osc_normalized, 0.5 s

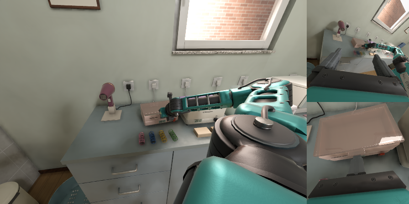R 374 -552 84, 54 -41 -73, -61 -79 0, 0. L 379 94 379, 25 -94 -23, -89 -32 34, 94. Camera 95 -73 479, 53 -70 -47, -80 -60 0

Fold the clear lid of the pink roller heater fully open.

[0.085, -0.058, 0.423, -0.036, -0.043, -0.001, 0.99, 0.000, 0.000, 0.000, 0.000, 0.000, 0.000, -1.00]
